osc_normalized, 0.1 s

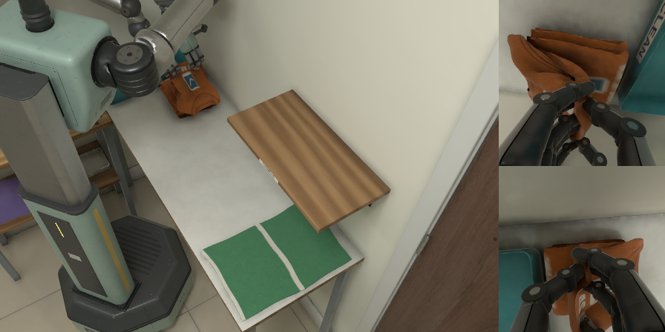R 598 -129 911, 17 -21 -96, -62 -78 6, 1, tips 0 -5 144, 23 -3 144, 0 14 148, -23 1 145. L 521 -64 907, 25 -27 -93, 61 79 -7, 4, tips 0 9 144, 23 6 143, 0 -13 147, -23 -2 146. Base. Camera -722 -837 2130, 59 21 -78, 35 -94 1

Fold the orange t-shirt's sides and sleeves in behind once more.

[-0.008, -0.012, 0.031, 0.000, 0.000, 0.000, 1.00, 0.000, 0.000, 0.000, 0.000, 0.000, 0.000, 0.000, 0.000, 0.000, 0.000, 0.000, 0.000, -0.008, -0.013, 0.024, 0.000, 0.000, 0.000, 1.00, 0.000, 0.000, 0.000, 0.000, 0.000, 0.000, 0.000, 0.000, 0.000, 0.000, 0.000, 0.000, 0.000, 0.000, 0.000]
